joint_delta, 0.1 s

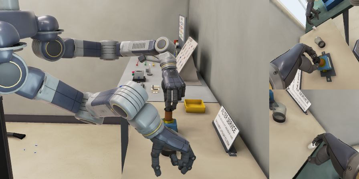R joints -35 58 75 105 -25 -98 -67, 504 -256 79, 0 0 -100, 97 26 0, 52, tips 15 13 124, 24 80 125, 6 80 125, -10 40 66, -21 39 60. L joints 38 82 -80 73 107 -71 -48, 547 112 123, -1 0 -100, -18 98 0, 24, tips 15 -27 124, 24 -66 126, 7 -66 126, -10 -40 66, -22 -39 59. Torso joints 576. Base. Camera 401 -905 491, 2 96 -28, 100 -2 -1

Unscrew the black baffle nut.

R500500500501500499500501t500500500i500500500m500500500r500500500l501500500 L430497533382547366276482t500496500i500503500m500505500r500500500l500500500
